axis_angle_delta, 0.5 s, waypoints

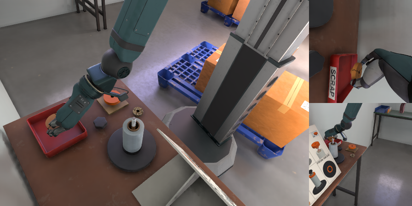R 758 -39 864, 44 -51 -74, 77 64 2, 33, tips 15 13 124, 16 79 125, 6 45 63. Camera 749 328 1329, -43 -49 -76, -83 55 12

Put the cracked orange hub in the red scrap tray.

position: 0.8 -0.6 -3.4; rotation: -0.45 -0.72 -0.53 0.4; gripper: 1.8; thumb: 0.1 2.0 -0.3; index: 0.2 -2.1 -0.4; middle: 0.0 0.0 0.0
